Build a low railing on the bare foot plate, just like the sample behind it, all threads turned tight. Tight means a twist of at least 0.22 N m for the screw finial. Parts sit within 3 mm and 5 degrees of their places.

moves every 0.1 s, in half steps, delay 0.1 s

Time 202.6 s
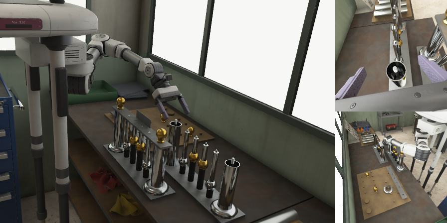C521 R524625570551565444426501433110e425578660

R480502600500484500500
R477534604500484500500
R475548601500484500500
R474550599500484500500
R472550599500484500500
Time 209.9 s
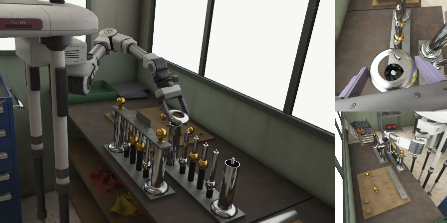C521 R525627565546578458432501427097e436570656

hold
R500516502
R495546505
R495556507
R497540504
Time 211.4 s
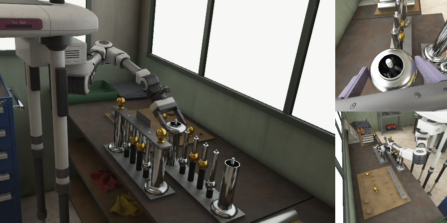C521 R524640567556564447432500427097e428586661

R500500500
R500518500
R500556500
R500586500
R500596500
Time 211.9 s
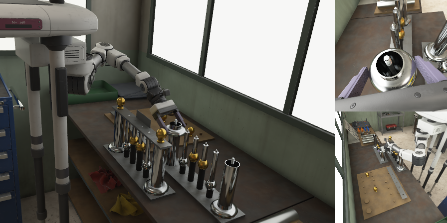C521 R524645567556564448432500427097e429590662

R500596500
R500596500e505580495
R500590500e501570494
R500580502e499560492
R500566502e497548493
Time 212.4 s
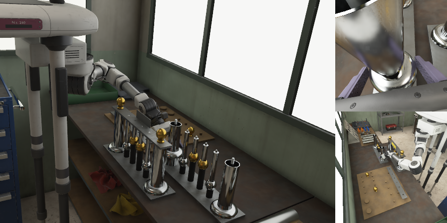C521 R524671567556564448432500427097e430612662

R500548500
R500530500
hold
hold
hold
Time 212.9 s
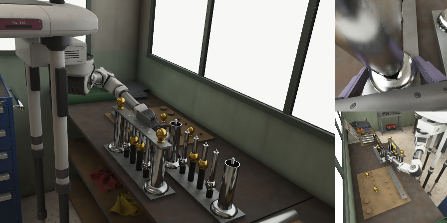C521 R524682567556564448432501427097e429620660

R500502500500500500512
hold
hold
R500504502502500502500
R500496502
R500466500
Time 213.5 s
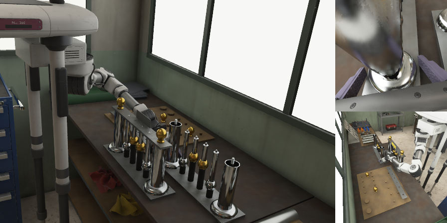C521 R524682567556564448431501427109e430620660

R500430498
R500406500e504422511
R500396500e505410507
R500394500e502404502
R500394498e498404498
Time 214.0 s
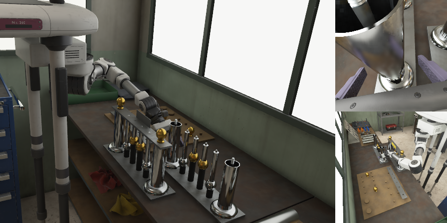C521 R524664567556565448432501427109e430605662

R500394498e493404493
R500394500e483408491
R500396502500502500500
R495398507504502503500
R482412529508504510500
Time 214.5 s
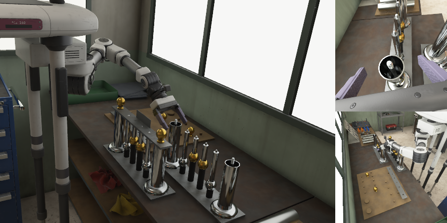C521 R524638567556565448432500427109e428581660

R464434552514506515500
R450472572515508517500
R442510581517508517500
R444538583517508517500
R444554581517508517500
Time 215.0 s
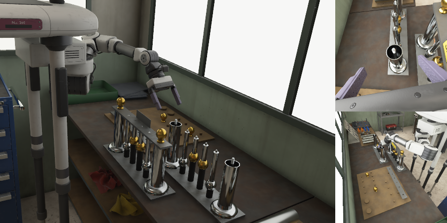C521 R514622581545577454428501431109e413576660

R444562581519506518500
R444562581519506518500
R446560582519508518500
R446558582519508516500
R446556582519506516500
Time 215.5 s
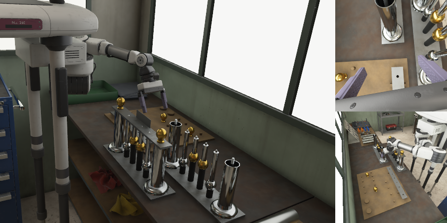C521 R500637603529589466423501436109e399580659

R444556581519506516500
R444556581519508516500
R447556580521508516500
R447556580522506514500
R446554582522506514500
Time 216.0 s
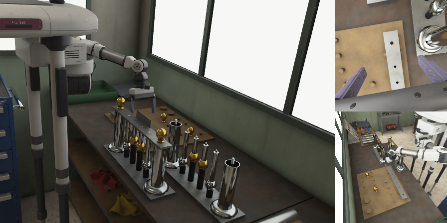C521 R485652624514597481419500441109e389580656

R449552580520508514500
R452550575518508513500
R458542563516506511500
R467532549515504509500
R480518529
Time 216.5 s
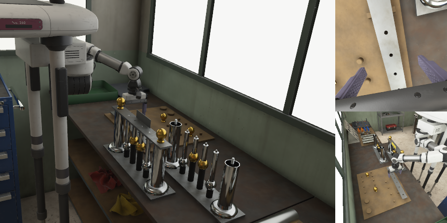C521 R472666645502600497415500447109e384579654

hold
hold
hold
hold
R500532498500500500463
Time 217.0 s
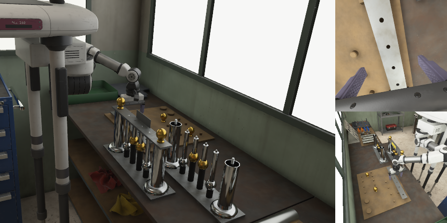C521 R470668648500600501415501447109e384579654

R502560498
R502564498
R500548498
R498526498
hold
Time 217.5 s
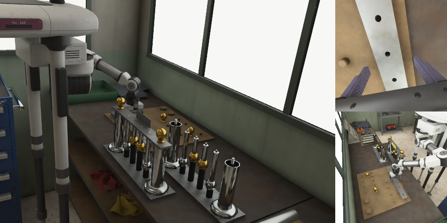C521 R470680648500600501415500448086e386586656

hold
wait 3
R500500500500500500460
R500500500500500500460
R500500500500500500460
R500500500500500500460
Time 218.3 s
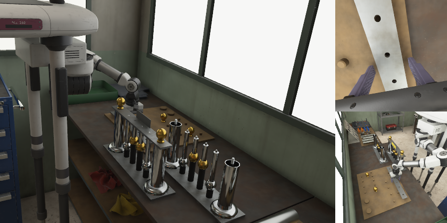C521 R470681648500600501415501448063e386586657

R500500500500500500460
R500500500500500500490
R500488500500500500490
R500466500500500500490
R507436495
R515410482
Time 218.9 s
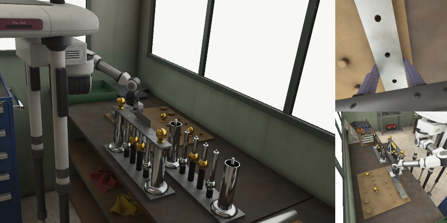C521 R470679648500600500415500447050e386585656

R527394466
R539398454
R544406447e538462501
R544410447e539494509
R544408447e541496510
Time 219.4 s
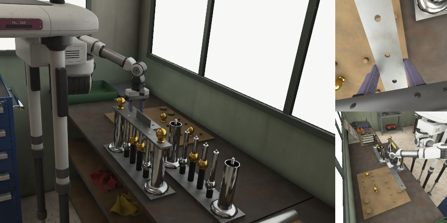C521 R477655639500600501415500447050e391573655

R544410447e548484507
R547412446e555492510
R547412446e562490507
R550422440e572496509
R557436433e588500508
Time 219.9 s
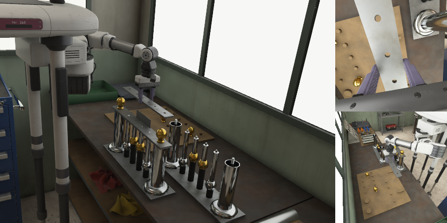C521 R489633624500600501415500447050e404571657

R563456424
R566472419
R568482417e616508491
R568490417e618520487
R568494417e611504474
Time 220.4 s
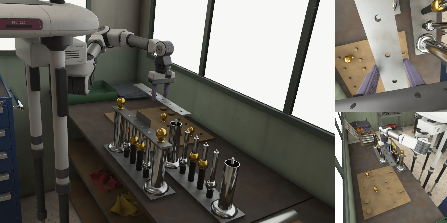C521 R506624604500600501415501447050e431569656

R568494417e601488462
R568492415e598486453
R568492417e595488448
R568492417e597510447
R568492417e596526444
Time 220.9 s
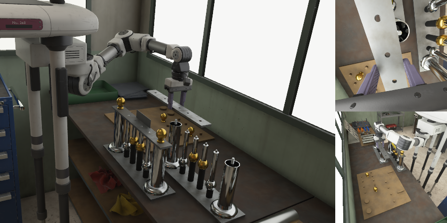C521 R524624581500600500415500447050e460569646

R568494417
R568492417
R570492417
R570490417
R567492421
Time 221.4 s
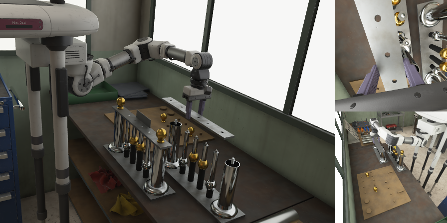C521 R542624559500600500415500447050e483572628

R563492424
R557490433
R546490447
R530490467
R512490488
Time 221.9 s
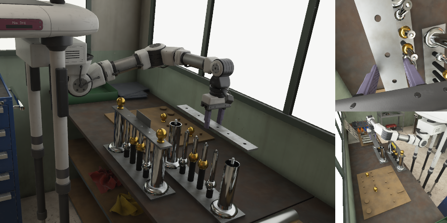C521 R557624540500600500415500447050e497574607

R504490501
hold
R500490502
hold
hold
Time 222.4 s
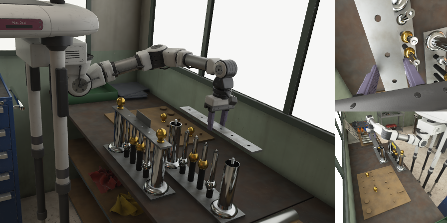C521 R559624538501600500415500447050e498574605

R498488502
hold
R498488500
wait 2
R476494487
R454500473
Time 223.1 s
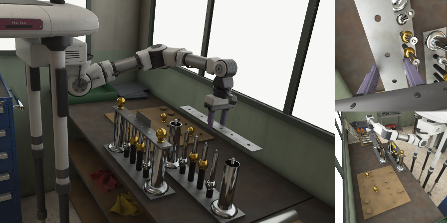C521 R559624538501600500415501447050e497574605

R441504465
R445508466
R458514474
R474518485
R489514494
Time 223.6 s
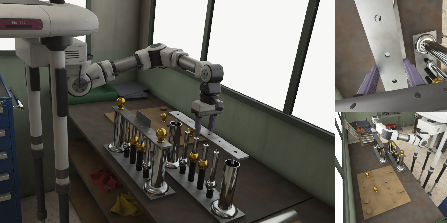C521 R547628530501600500415501447050e497574607

R496508497
R498504500
R498504500
hold
hold
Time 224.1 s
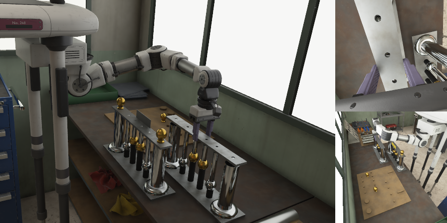C521 R546633529501600500415500447050e497576607

hold
R500506500
R500518502
R498514502
hold
hold
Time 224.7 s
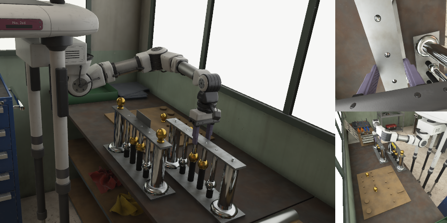C521 R546636529501600500415501447050e497577608

R498502500500500500510
R498502500500500500509
hold
hold
hold
hold
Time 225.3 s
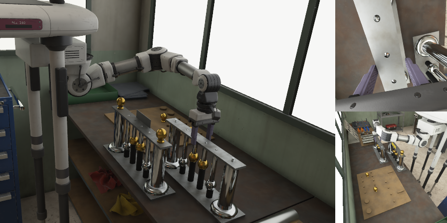C521 R546637529501600500415501447059e497577608

R500490500
R500474500
R498452512500492500500
R495430530500482500500
R488432557500472500500
R483458584500468500500
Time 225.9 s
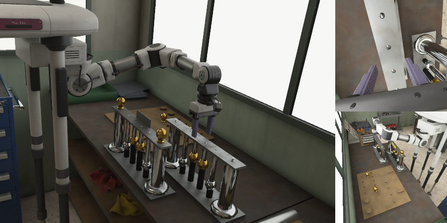C521 R545627532501600499418500442059e495573609

R480490600500466500500
R477510606500466500500
R477518606502466500500
R477520606502466502500
R477520606500464502500
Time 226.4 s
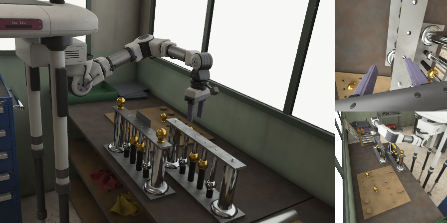C521 R540624557502600500440501420059e481569628

R477520606500464500500
R477522606500466500500e434512559
R477526604500466500500
R479532602500466500500
R479536602502466500500
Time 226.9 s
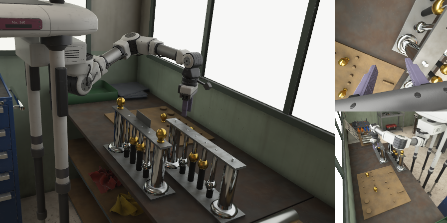C521 R534630586501600500468500405059e463571645

R477536602502466502500
R477536602500466500500
R477536602500466500500
R477538602500466500500
R480536600502466500500
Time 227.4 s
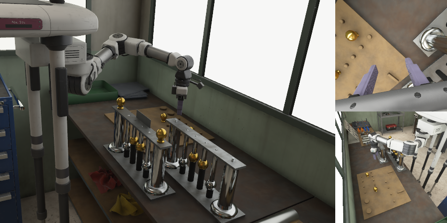C521 R528640613501600500499500400059e446575655

R480536600500466500500
R477536602500466500500
R477538602500466500500
R478538600502466500500
R480536600502466500500
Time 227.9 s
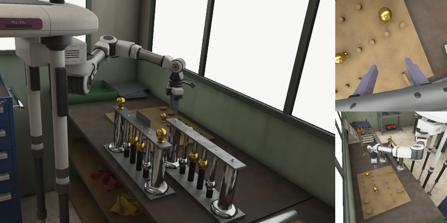C521 R522649640501600500531500405059e433579659

R477536602502466500500
R477536602500466500500
R480536600500466500500
R478536598500466500500
R480532588502470500500
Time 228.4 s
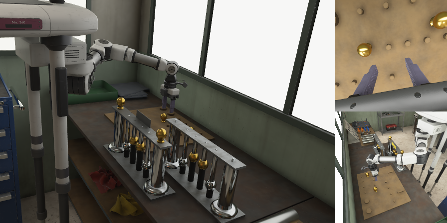C521 R516659667500600500559500419059e426585661

R485528572502476500500
R491518549502484498500
R496508522
hold
R500498498500500500500
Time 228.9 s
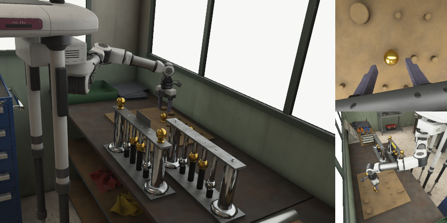C521 R513665684501600501573500432059e425589662

hold
R500516500500500500497
R502546500
R502564500
R502556500
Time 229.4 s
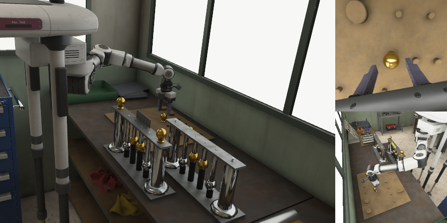C521 R513671683500600501573500432056e426591662

R500536500
hold
R500504500
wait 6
R502502500
hold
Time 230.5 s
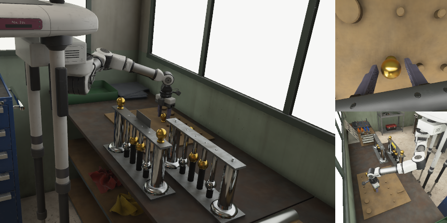C521 R513678684501600501573500432056e427596663

hold
hold
R500500500500500500460
R500500500500500500460
R500500500500500500460
R500500500500500500460
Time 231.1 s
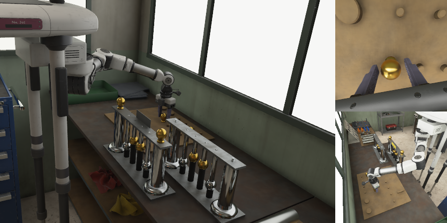C521 R513678684501600501573500432048e427596663

R500500500500500500463
hold
R500496500
R500476500
R501452496
R502428480500492500500
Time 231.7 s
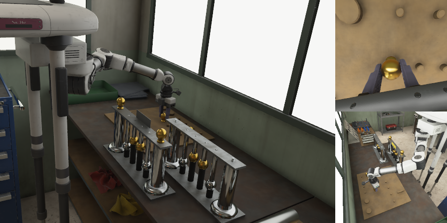C521 R513676684500600501573500432037e427595663

R504416458500486500500
R507424430500482500500e491454494
R508440410500480502500e495460493
R508448400498478502500e501462492
R509450398498478500500e506460491
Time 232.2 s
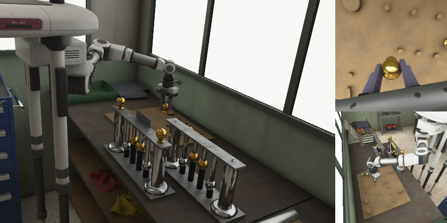C521 R515658670501600502581500441037e425584661

R509450398500478500500e510460490
R509450398500478500500
R511452398498478500500
R511452398498480500500e524480490
R509450398498480502500e530494493
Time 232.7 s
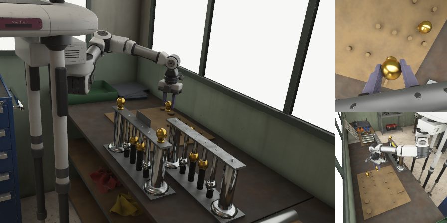C521 R517645643501600501591499459037e427573658

R508450400500478502500e534488490
R510450400500478500500e542498491
R511450398500478500500e545494488
R509452398498478500500e552496485
R509452398500478500500e558496482
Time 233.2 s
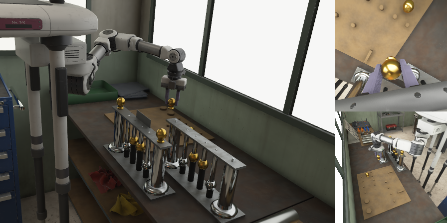C521 R519631615501600501597499478037e437571656

R510452400500480500500e561490477
R511454398500480500500e568496472
R509466394498478500500e571494466
R510484392498478502500e571484458
R509500394500480500500e568480453
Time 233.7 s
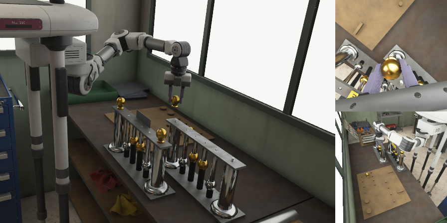C521 R522620588501600501600499497037e454569649

R508510400500480500500e562482452
R507512416498484500500
R506508436498488500500
R502504466
R502500488500498500500
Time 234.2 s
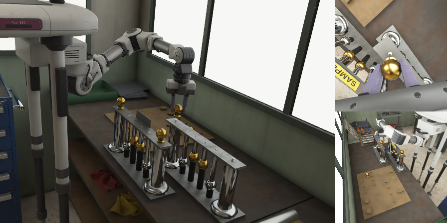C521 R524621564501600500599499513037e469564637

hold
R500500502
hold
hold
R497504514
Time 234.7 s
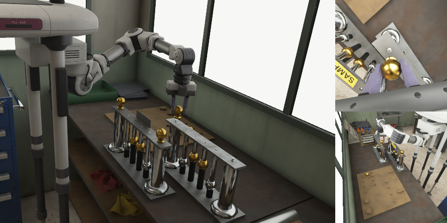C521 R524622562501600500599499514037e470564636

R495508526
R495512528
R496516520
R498518510
R500514502
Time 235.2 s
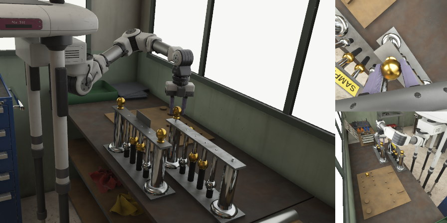C521 R523625567501600500599499514037e467565640

R502512500
R500512500
R500508500
hold
hold
R500502500500544500500
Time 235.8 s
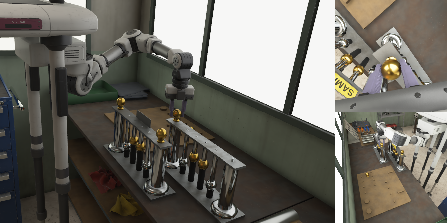C521 R523627567501600500599499513036e467566640

R500502500500588500500
R500502500500608500500e512544510
R500502500500610500500
R500502500500610500500
R500502502500610500500
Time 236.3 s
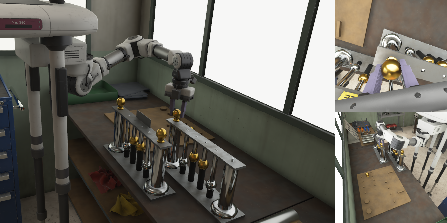C521 R523627567501600500584499446036e470574642

R498502502500610500500
R498502502500610500500
R498502502500612502500e512538502
R498502502502612502500
R497502504502610500500e500500500
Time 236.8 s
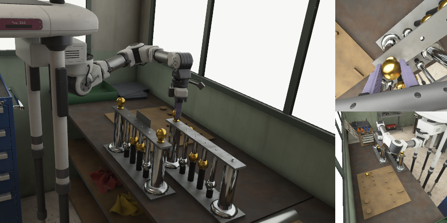C521 R523627567501600500500500400036e472582642

R497502504500610500500
R499502504500610500500
R499502504502610500500e498494500
R499502504502610500500e496486499
R499502504502610500500
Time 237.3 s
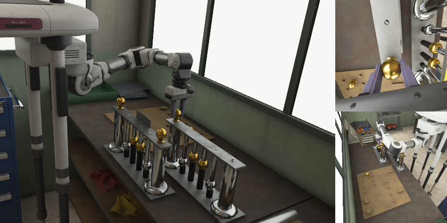C521 R523627567501600500416501446036e473584642

R499502506502610500500e500502500
R499502506502610500500e496492501
R501502506502610500500
R501502504502610500500e498498502
R501502504502608500500e496488501
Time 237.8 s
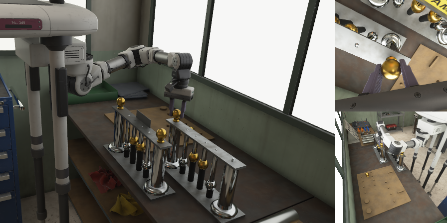C521 R523627567501600500409501542036e473584642

R501502504502608500500
R501502504502610500500e504510499
R501502504502610500500e498492500
R501500504502610500500
R501500504502610500500
